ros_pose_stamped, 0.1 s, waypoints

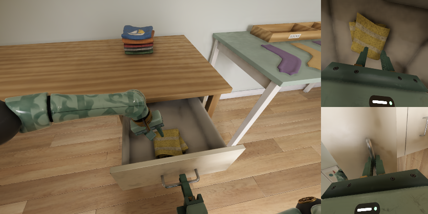R 384 -114 663, 98 0 -22, -22 0 -98, 10. L 562 -50 676, -1 -33 -94, -1 94 -33, 36. Base. Head -10 45. Camera 254 -14 1154, 70 -12 -71, -17 -99 0
right_pose: {position: {x: 0.3845, y: -0.1136, z: 0.6626}, orientation: {x: -0.552, y: 0.551, z: -0.441, w: 0.443}}
right_gripper: {position: 0.0097}
left_pose: {position: {x: 0.5621, y: -0.0502, z: 0.6758}, orientation: {x: 0.003, y: -0.986, z: 0.167, w: 0.003}}
left_gripper: {position: 0.0364}
base: {forward: 0.0000, left: 0.0000, turn_left: 0.000}
head: {pan: -0.172, tilt: 0.786}

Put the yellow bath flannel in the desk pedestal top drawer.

right_pose: {position: {x: 0.3846, y: -0.1122, z: 0.6632}, orientation: {x: -0.551, y: 0.551, z: -0.438, w: 0.448}}
right_gripper: {position: 0.0002}
left_pose: {position: {x: 0.5612, y: -0.0487, z: 0.7190}, orientation: {x: 0.003, y: -0.988, z: 0.157, w: 0.004}}
base: {forward: 0.0000, left: -0.0003, turn_left: 0.000}
head: {pan: -0.170, tilt: 0.785}
